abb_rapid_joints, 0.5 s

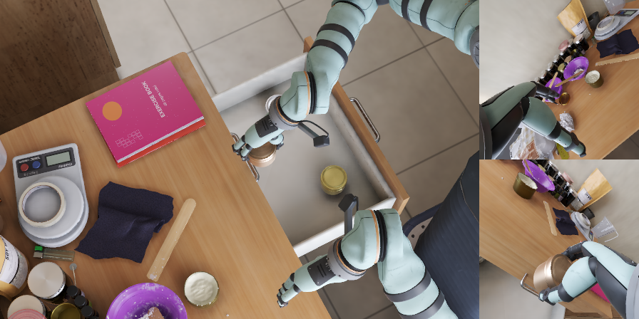R joints 21 67 -12 120 66 -88 76, 493 -355 333, -1 0 -100, 99 -17 -1, 51, tips 13 6 105, 18 69 106, 3 70 106. L joints 83 12 -38 89 81 -141 116, 558 -56 491, -1 0 -100, -100 0 1, 81, tips 13 10 103, 18 -89 104, 3 -89 105. Torso joints 171. Camera 745 149 1791, -13 -33 -94, -89 45 -3
T_ROB_R: MoveAbsJ [20.9,66.8,-11.9,120.5,65.9,-88.3,76.2], vmax, fine, tool0;
T_ROB_R: g_MoveTo 51.3;
T_ROB_R: Set_thumb [12.7,5.7,104.6];
T_ROB_R: Set_index [17.7,69.4,105.5];
T_ROB_R: Set_middle [3.2,69.7,105.5];
T_ROB_L: MoveAbsJ [83.5,11.9,-38.5,89.3,81.4,-141.3,115.8], vmax, fine, tool0;
T_ROB_L: g_MoveTo 80.6;
T_ROB_L: Set_thumb [12.7,10.3,103.3];
T_ROB_L: Set_index [17.8,-89.0,104.3];
T_ROB_L: Set_middle [3.4,-89.5,105.3];
Set_torso [171.4];

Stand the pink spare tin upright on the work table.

T_ROB_R: MoveAbsJ [41.1,54.9,-22.2,99.0,62.6,-88.5,69.0], vmax, fine, tool0;
T_ROB_R: g_MoveTo 36.3;
T_ROB_R: Set_thumb [12.9,22.7,103.6];
T_ROB_R: Set_index [17.1,58.2,104.6];
T_ROB_R: Set_middle [3.5,61.7,104.3];
T_ROB_L: MoveAbsJ [83.5,11.9,-38.5,89.5,81.7,-141.6,116.1], vmax, fine, tool0;
